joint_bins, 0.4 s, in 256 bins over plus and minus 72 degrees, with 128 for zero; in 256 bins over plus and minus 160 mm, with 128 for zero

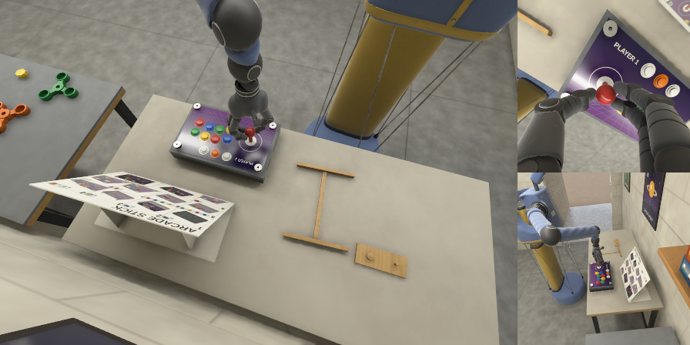R joints 103 60 -123 121 -68 -6 -160, 595 -381 125, -1 0 -100, 62 -79 -1, 24, tips 0 -23 176, 15 25 178, -15 23 178. Torso joints 817. Base. Camera 971 -183 765, -36 -17 -92, -40 92 -1

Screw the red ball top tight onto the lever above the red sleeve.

128 128 128 128 128 128 128 16 128 128 128 128 128 128 128 128 128 128 128 128 128
